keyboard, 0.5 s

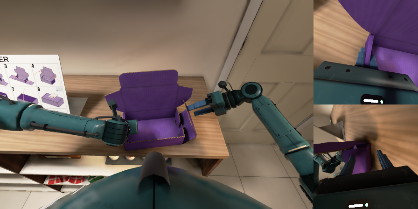R 154 450 374, -83 55 7, 55 80 26, 65. L -130 496 333, -8 78 62, 99 1 12, 9. Base. Head -1 48. Camera 525, 0 74 67, 100 0 0

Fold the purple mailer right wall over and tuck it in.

R> a50 r6 s6 i5 e4 l11 x4 L> x9
